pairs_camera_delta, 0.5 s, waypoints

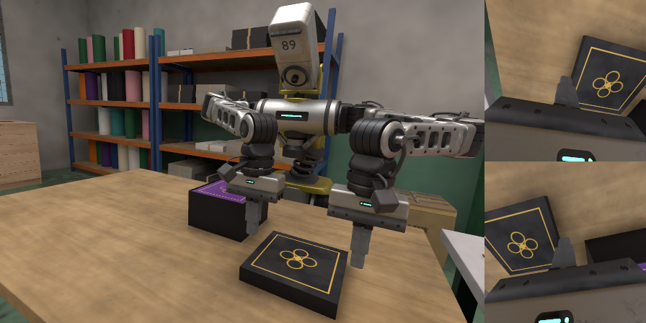R 22 140 507, -5 98 19, -88 -13 46, 0. L 199 168 413, -5 98 18, -88 -13 46, 0. Base. Camera 1097, 5 -98 -19

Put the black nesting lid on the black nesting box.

R: position x=-1 y=+12 z=+2 rotation rx=-0.4 ry=+0.0 rz=+0.3 | L: position x=+0 y=+12 z=+4 | base forward=+0 left=+0 turn_left=+0.0
